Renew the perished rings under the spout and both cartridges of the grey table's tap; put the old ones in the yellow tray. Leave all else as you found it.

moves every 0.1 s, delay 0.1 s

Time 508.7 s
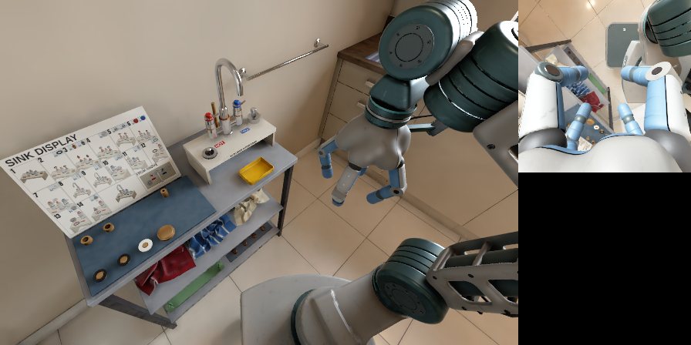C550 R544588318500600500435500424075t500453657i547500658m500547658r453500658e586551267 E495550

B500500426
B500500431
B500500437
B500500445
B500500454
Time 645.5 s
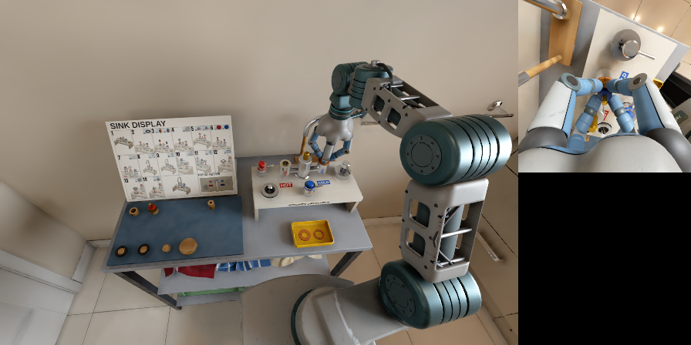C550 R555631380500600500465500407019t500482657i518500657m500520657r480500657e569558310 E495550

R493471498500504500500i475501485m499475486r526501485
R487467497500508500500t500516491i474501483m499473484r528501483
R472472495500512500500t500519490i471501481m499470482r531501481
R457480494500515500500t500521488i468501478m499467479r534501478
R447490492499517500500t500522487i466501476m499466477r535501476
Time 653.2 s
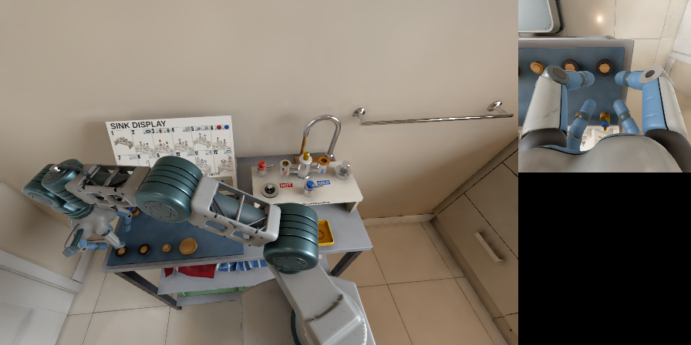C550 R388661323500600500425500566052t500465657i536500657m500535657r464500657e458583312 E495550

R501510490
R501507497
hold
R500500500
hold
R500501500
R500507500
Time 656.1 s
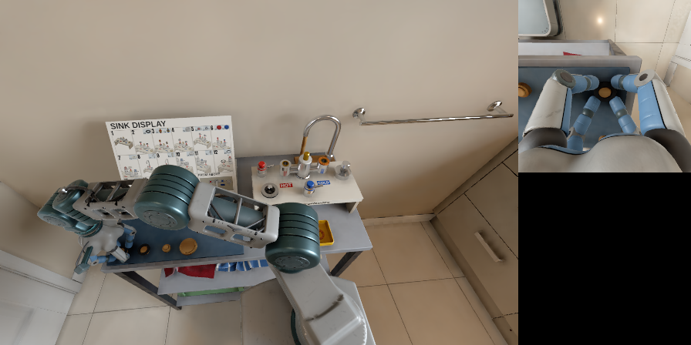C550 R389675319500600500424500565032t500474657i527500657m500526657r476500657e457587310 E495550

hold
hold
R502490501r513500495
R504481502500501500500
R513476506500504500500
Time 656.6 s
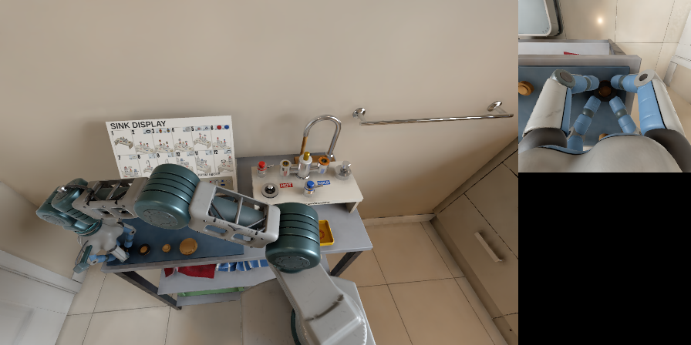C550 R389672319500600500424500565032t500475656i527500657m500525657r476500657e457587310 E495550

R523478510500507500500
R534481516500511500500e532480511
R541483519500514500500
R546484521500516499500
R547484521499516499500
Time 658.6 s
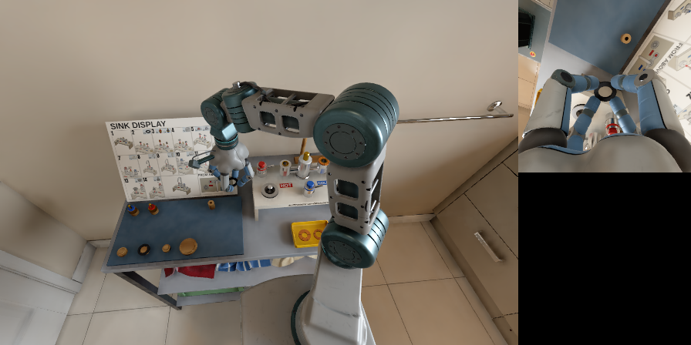C550 R481636359500600500525500597032t500475656i527500657m500525657r476500657e534551316 E495550

R548485522500517499500m501488495
R548486521500517499500m501488495
R546487522500517500500m501488495
R544490520500515500500m501488495
R541491518500513499500m501488495r513499494
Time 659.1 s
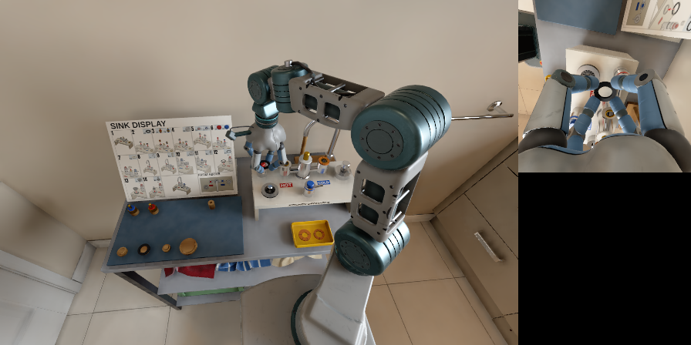C550 R506629370499600500554500584032t500475656i527500657m500525657r476500657e548550313 E495550

R534492515500511499500i486499494m501488495r513499494
R527495513500508499500i486499494m502488495r513499494
R519501509i486499494m502488495r513499494
R511506505500501500500t500506498i486499494m502488495
R505505503i486499494m502488495
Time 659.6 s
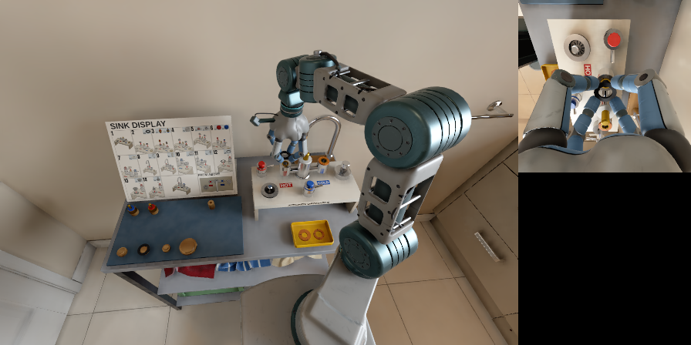C550 R521627377500600500565500576032t500475656i527500657m500525657r476500657e553550313 E495550

Ri486499494m502488495
Ri486499494m502488495r513499495
Rm502488495r512499494
Rm502488495r512499494
Rt500507497m502488495r513499494
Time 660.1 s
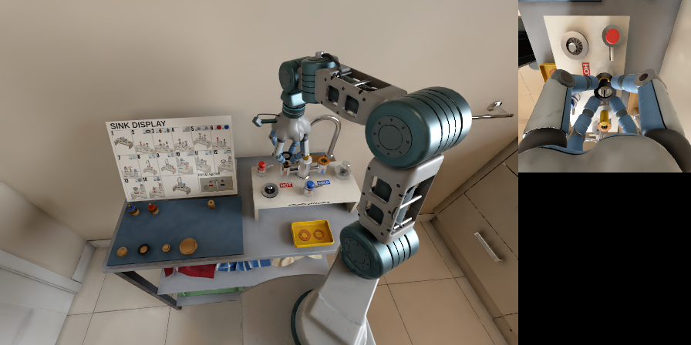C550 R522628377500600500565500576032t500474657i527500657m500525657r476500657e554550314 E495550

R500503499m502488495
R500507499i485499494m502488495r512499495
R500509500i485499494m502488495r512499495
R500510500i485499494m502488495r513499495
R500510499i485499494m502488495r513499495
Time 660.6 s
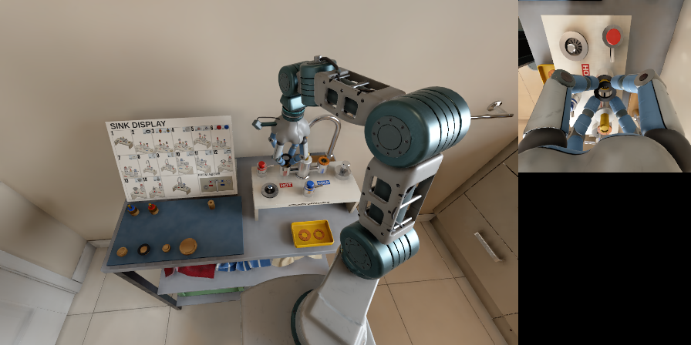C550 R522630377500600500565500576032t500475656i527500657m500525657r476500657e553550314 E495550

R500510500i485499494m502488495r513499495
R500508500i485499494m502488495r513499495
R500507500i485499493m502488495r513499494
R500506500i485499493m502488495r513499494
R500505500i485499493m502488495r513499494
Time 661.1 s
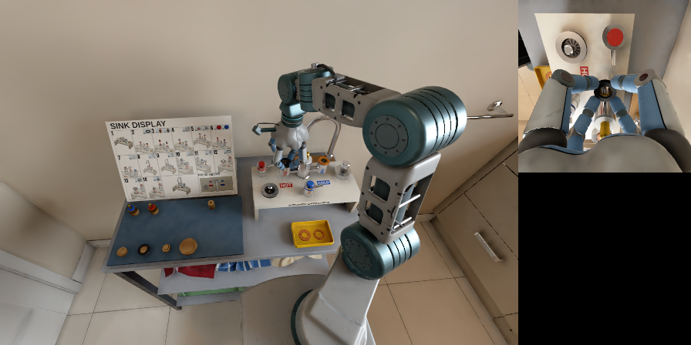C550 R522635377500600500565500576032t500475656i527500657m500525657r476500657e553551315 E495550

R500503500i485499493m502488495r513499494
Ri485499494m502488495r512499495
Ri485499494m502488495r512499495
Ri485499494m502488495r512499495
Ri485499494m502488495r512499495
Rt500503499i492499497m501494498r506499498
Rt500499500i499500500m500499500r499500500
Rt500498500i502500500m500502500r498500500
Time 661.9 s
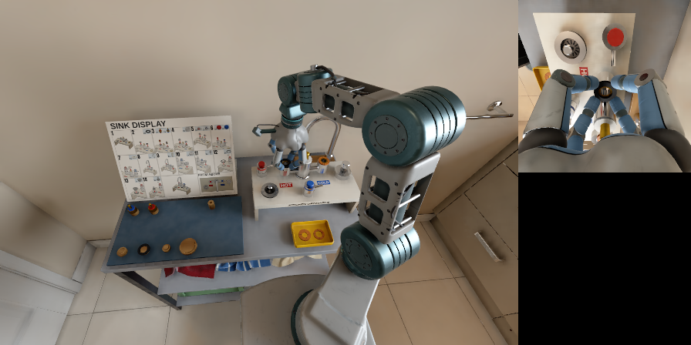C550 R522636377500600500565500576032t500474657i527500657m500526657r476500657e553551315 E495550

Rt500496500i504500500m500504500r496500500
Ri504500500m500504500r496500500
R500501500
Rt500498500i501500500m500502500r496500500
Rm500502500r496500500
hold
Rt500499501i501500500
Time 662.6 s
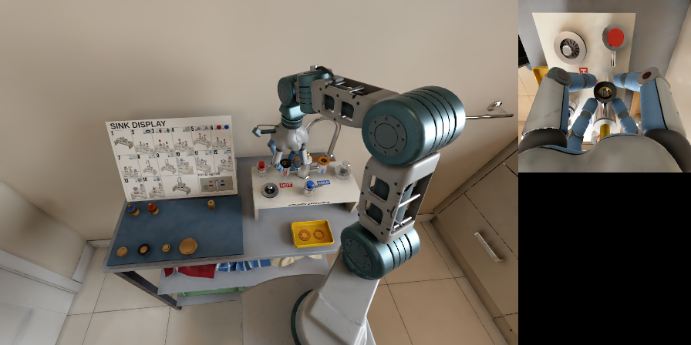C550 R522636377500600500565500576043t500469657i532500657m500531657r469500657e553551315 E495550

Rt500499501m500501501
hold
Rm500501500
hold
R500501501
Rt500505500i495500500m500495500r505500500
Rm500496500
Rt500506500i495500500m500496500r505500500
Rt500506500i495500500m500495500r505500500
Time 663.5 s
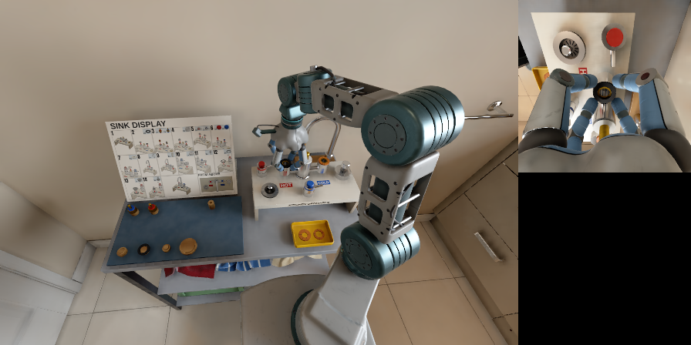C550 R522637377500600500565500576039t500471658i530500657m500529657r471500657e553551315 E495550

Rt500501500i495500500r505500500
R500500501i499500500m500499500r501500500
Rt500507496i492500496m500492496r509500496
Rt500514494i483500492m500484493r517500492
Rt500518492i477500488m500478489r524500488
hold
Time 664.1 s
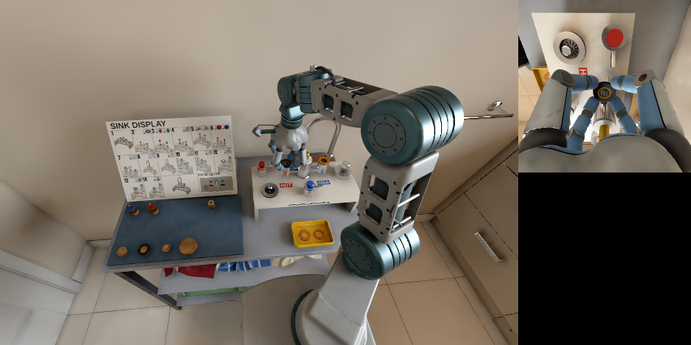C550 R522637377500600500565500576033t500474657i526500657m500526657r474500657e553551315 E495550

Rt500508497i489500496m500490496r511500495
Rt500499500i501500500m500501500r499500500
Rt500497500i504500501m500503500r497500500
Rt500495500i506500500m500505500r495500500
Rt500495500i505500500m500505500r495500500
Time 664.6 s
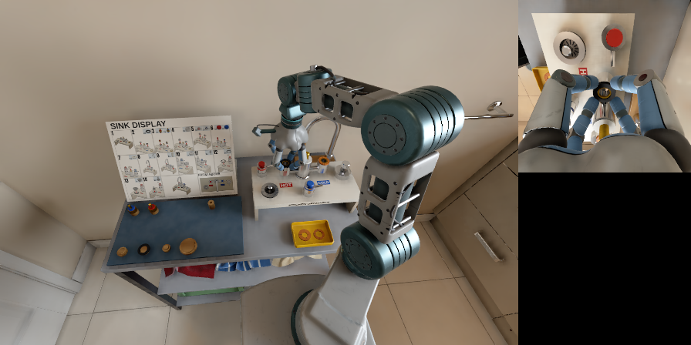C550 R522636377500600500565500576033t500474657i526500657m500526657r473500657e553551315 E495550

Rm500503500
Ri502500500m500502500
Rt500499500
Ri501500501m500501501
Rm500501501
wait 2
R500491500
R501481500t500497500i503500500m500503500r497500500
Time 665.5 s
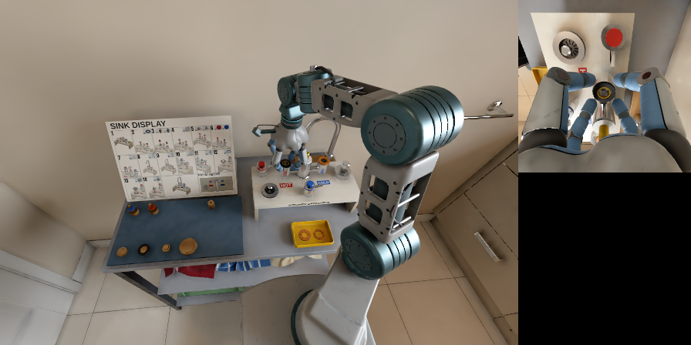C550 R522637377500600500565500576045t500468657i532500658m500532658r468500657e553551315 E495550

R503473500
R507470500
R518470502
R531474503
R542484503
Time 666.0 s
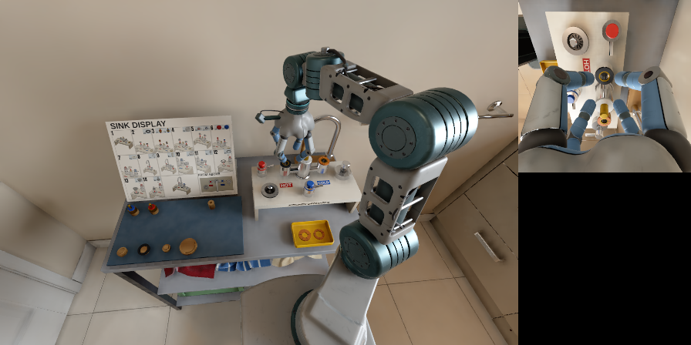C550 R526623378500600500565500576051t500465657i535500658m500535658r465500658e555550312 E495550

R547493504
R545500504e517501496
R539505504
R531510502
R523514502
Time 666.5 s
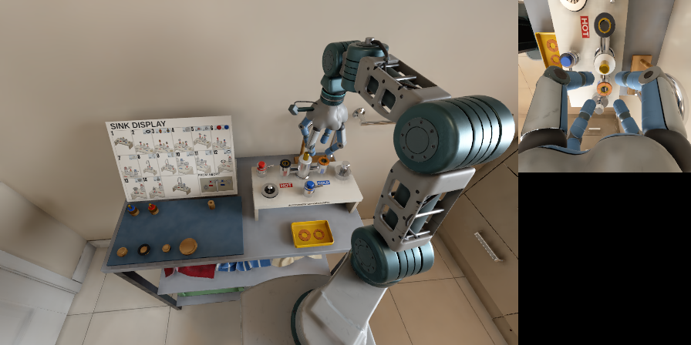C550 R548620379499600500565500576051t500465657i535500658m500535658r465500658e563550309 E495550

R513516501
R507514501
R502508500
hold
hold
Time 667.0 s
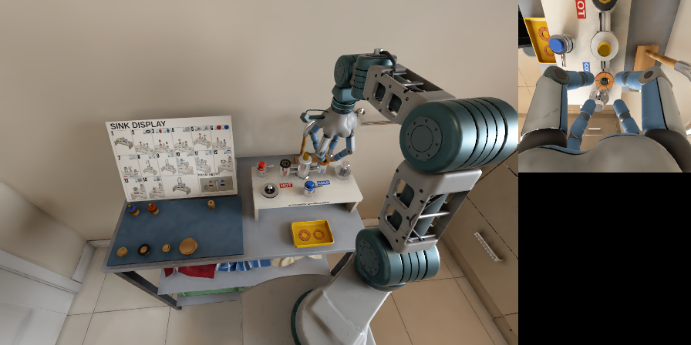C550 R555627380500600500565500576051t500465657i535500658m500535658r465500658e565550309 E495550

hold
R499507500
R500514500
R500518500
R500518500
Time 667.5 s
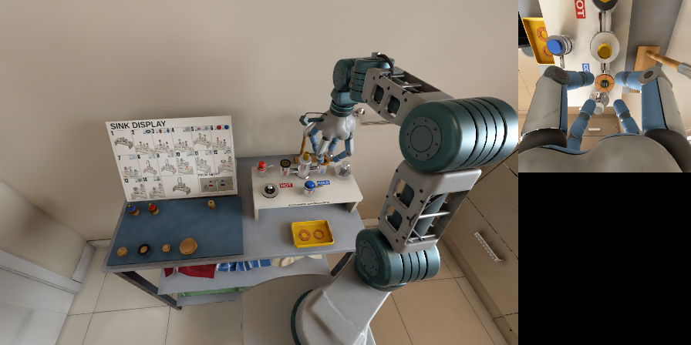C550 R555629380500600500565500576051t500465657i535500658m500535658r465500658e565550310 E495550

R500516500
R500512500
R500507500
hold
hold
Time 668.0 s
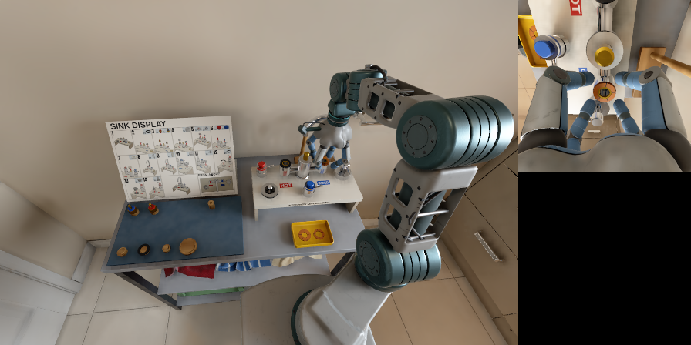C550 R555637380500600500565500576051t500465657i535500658m500535658r465500658e565551311 E495550

Rt500505500i494500500m500494500r505500500
hold
Ri494500500r505500500
Rt500505500i494500500m500494500r505500500
Rt500505500i494500500m500494500r505500500
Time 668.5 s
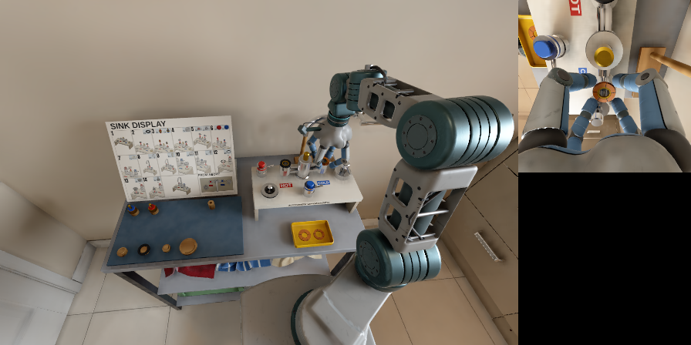C550 R555637380500600500565500576041t500470657i529500658m500530658r470500658e565551311 E495550

Rt500505500i494500500r505500500
Rt500499500i499500500m500499500r502500500
Rt500503498i493500497m500494497r506500497
Rt500507497i488500494m500488495r511500495
Rt500510496i484500493m500485493r514500494
hold
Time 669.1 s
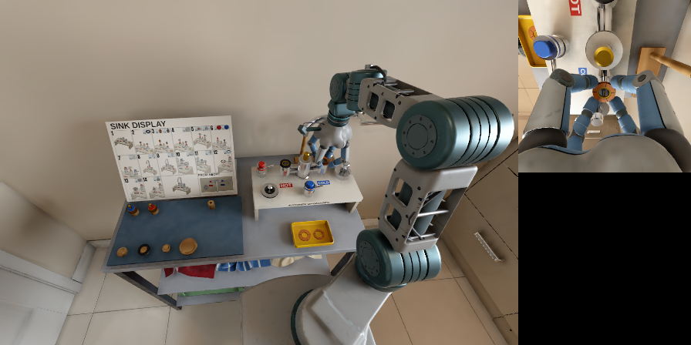C550 R555637380500600500565500576033t500473657i526500658m500526658r473500657e565551311 E495550

hold
R500490500
R500480498
R499474492i487500494
R497476484
R493486470
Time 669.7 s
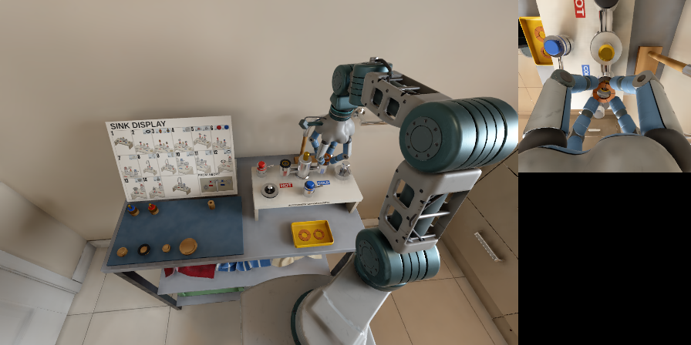C550 R555630378500600500565500576032t500474657i524500657m500525657r474500657e565550308 E495550

R491499456
R490507449
R490512447
R490518449
R490525452499500500500
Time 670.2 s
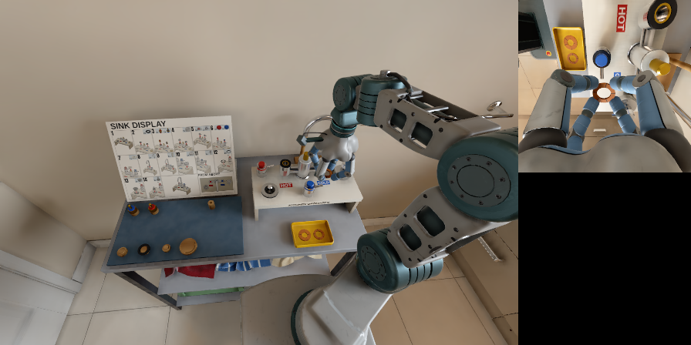C550 R550629357500600501565499576032t500474657i524500657m500525657r474500657e569548288 E495550

R491534458
R493540465e511499492
R494542473e506497502
R496540478e499497507
R497536485e495499510
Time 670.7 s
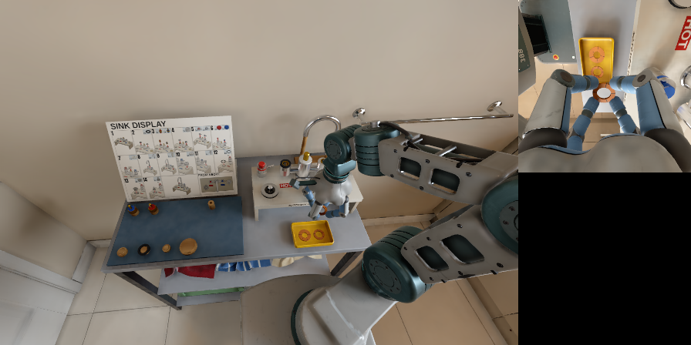C550 R545647336501600500565499576032t500474657i524500657m500525657r474500657e575548280 E495550

R498530491e491499511
R499524495e490500511
R500517498e491502507
R500510499
hold
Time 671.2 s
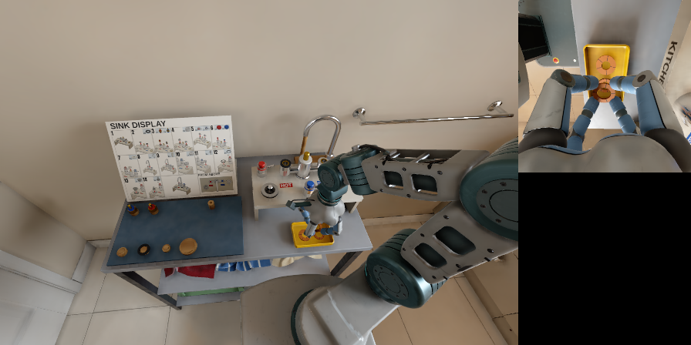C550 R544662331501600500565500576032t500474657i524500657m500525657r474500657e572548285 E495550

hold
Ri487499494m499488495r514499494
R501500500
R500507501
R499515502e492504509
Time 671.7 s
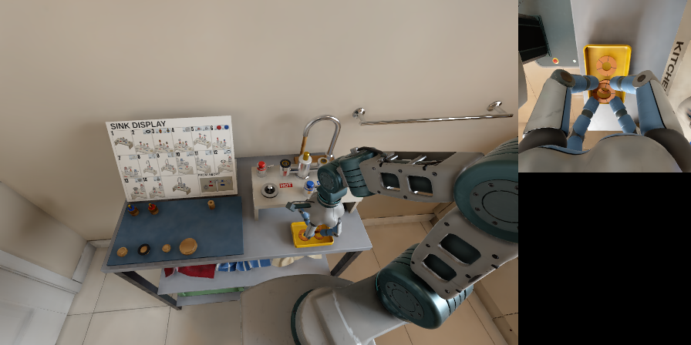C550 R544663331500600500565500576032t500474657i524500657m500525657r474500657e571549286 E495550

R500519502e490507511
R500520501e490508511
R500518501
R500514501t500506498i490499496m499491497r510499496
R500507500t500502500i497500499m500497499r504500499
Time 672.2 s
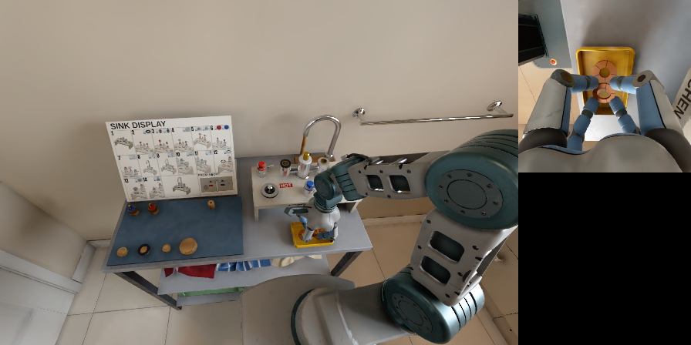C550 R544673332500600500565500576032t500474657i524500657m500525657r474500657e566552292 E495550

R500502500t500499500i501500500m500501500r499500500
Rt500497500i503500500m500503500r497500500
hold
R500500500
Ri503500500m500502500
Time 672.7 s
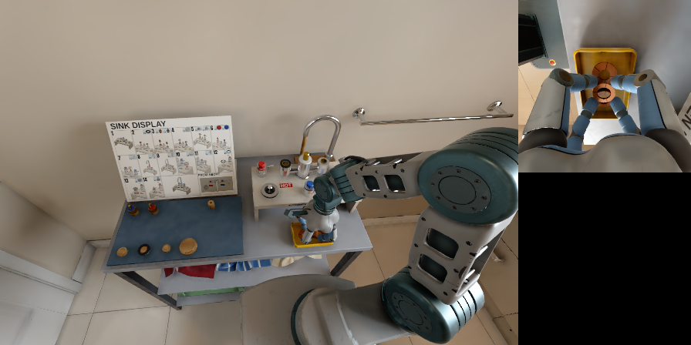C550 R544674332500600500565500576037t500472657i527500658m500527657r471500657e565552293 E495550

Rm500502500r499500500
Rt500499500
hold
Rm500501500
R500498500
R500490500
R500481499
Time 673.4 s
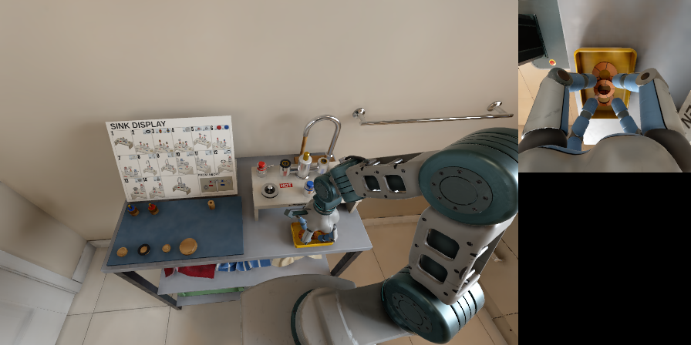C550 R544674332500600500565500576041t500470657i530500658m500530657r470500657e566552293 E495550

R500472498
R498467498t500495501i505500500m500505500r495500500
R488467497500497500500
R475473496500492500500i505500500
R461485496499487499500t500498500
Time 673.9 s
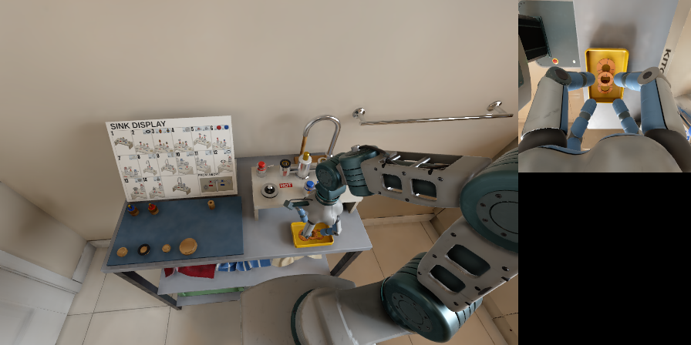C550 R541658331500600501563500578049t500466658i534500658m500534657r466500657e571549283 E495550

R451495496499484499500
R445500495500482500500
R445501494500482501500
R446502494500482500500
R446502495500481500500e467507519
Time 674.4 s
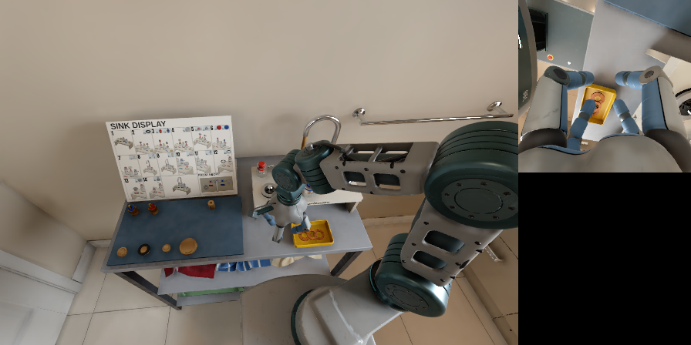C550 R514656329500600500537499593052t500464658i536500658m500535657r465500657e563549291 E495550

R445502495500481501500
R446502494500482501500
R446502495500482501500
R446502496500482501500
R446503495500482501500
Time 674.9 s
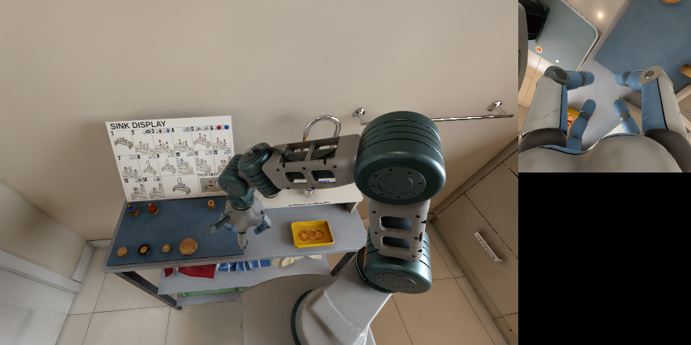C550 R486657326501600500504500600052t500464658i536500658m500535657r465500657e544554302 E495550

R446503495500482500500
R446503495500482500500
R446503495500482501500e460517508
R446503495500481501500
R446503495500481501500
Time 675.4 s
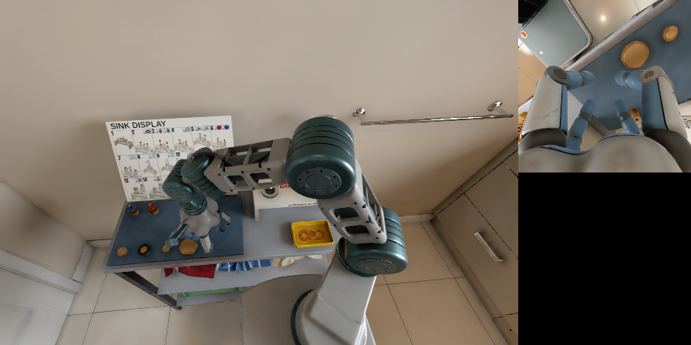C550 R460659324501600500474500597052t500464658i536500658m500535657r465500657e522561309 E495550

R446504495500482501500
R446504495500482501500
R447503495501482501500
R447503495501483501500
R451503495500484501500
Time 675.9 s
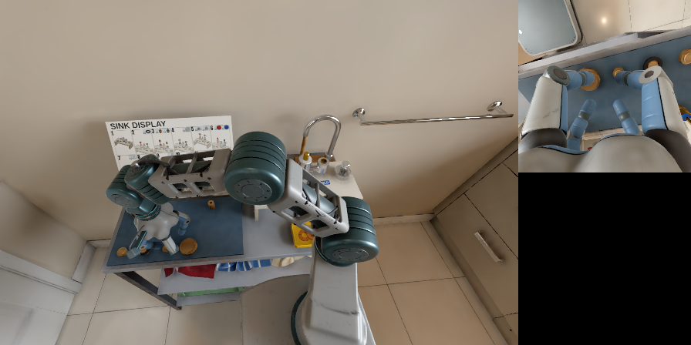C550 R428660322501600500440501580052t500464658i536500658m500535657r465500657e498570312 E495550

R456503496500485501500e465519500
R463502496500488501500e471517499
R470502497501492501500e474516498
R480506498e483511497
R489510499500499501500
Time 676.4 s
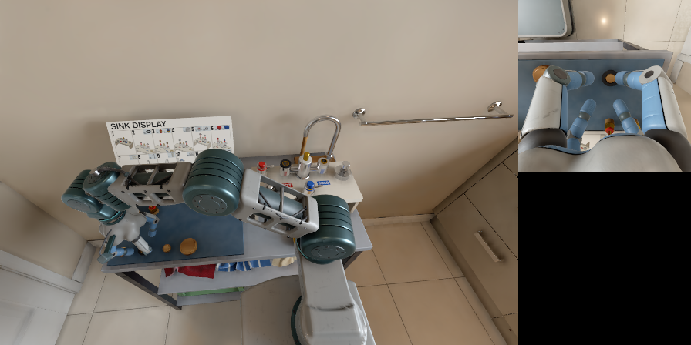C550 R408663320500600500425500566052t500464658i536500658m500535657r465500657e479581313 E495550

R496508500
hold
hold
hold
R499507500
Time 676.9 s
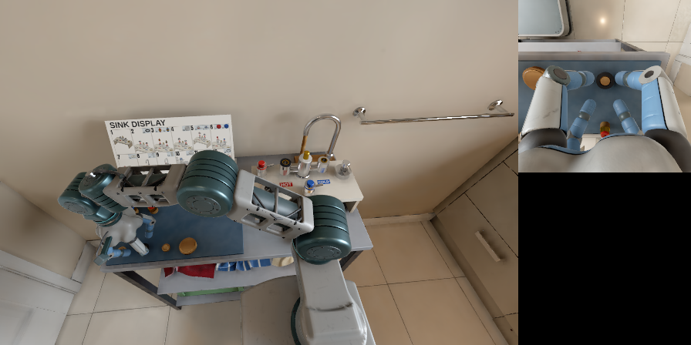C550 R406663320500600500424500565052t500464658i536500658m500535657r465500657e476581313 E495550

R500514500
R500519500
R500519500
R500516500
R501513499
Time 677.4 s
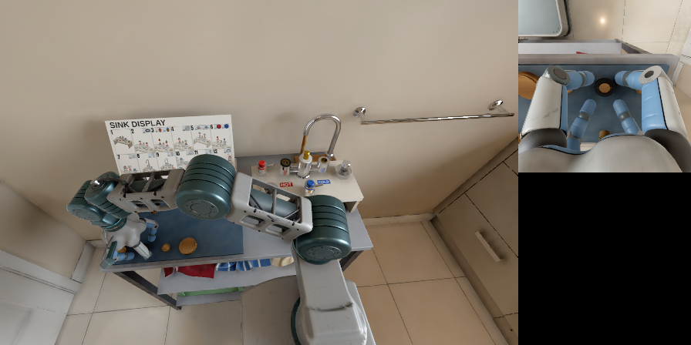C550 R406670320500600500424500565052t500464658i536500658m500535657r465500657e475584313 E495550

hold
R500502500
hold
Rt500506500i494500500m500495500r505500500
hold
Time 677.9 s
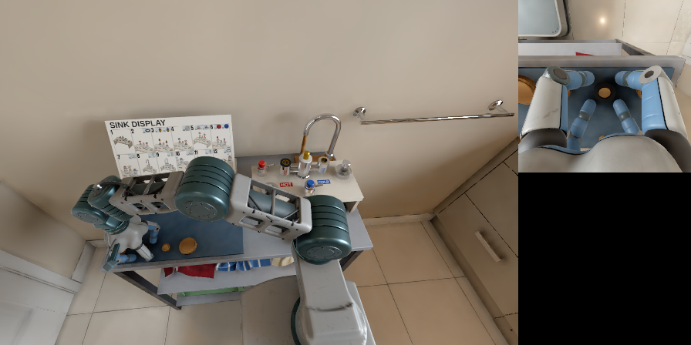C550 R406674320500600500424500565052t500465658i536500658m500535657r465500657e474585313 E495550

Rt500506500m500495500r505500500
Rt500506500i494500500m500495500r505500500
Rt500506500i494500500m500495500r505500500
Rt500506500i494500500m500495500r505500500
Rt500501500i494500500m500495500r505500500
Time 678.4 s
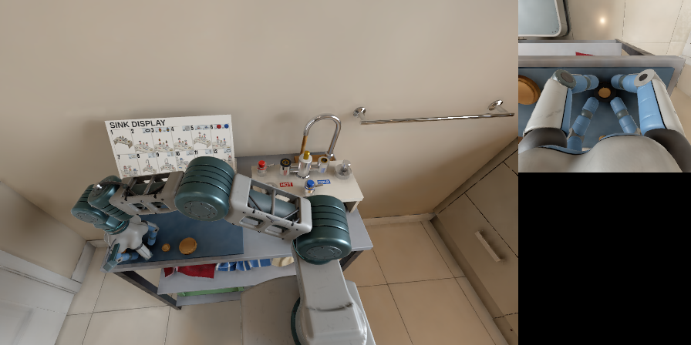C550 R406674320500600500424500565035t500474658i527500658m500528658r473500658e474585313 E495550

Rt500503499i497500499m500497499r502500499
Rt500506497i492500496m500492497r507500497
Rt500510495i487500493m500487494r512500494
Rt500511495i485500493m500485493r514500494
Rt500510496
hold
Rt500509496
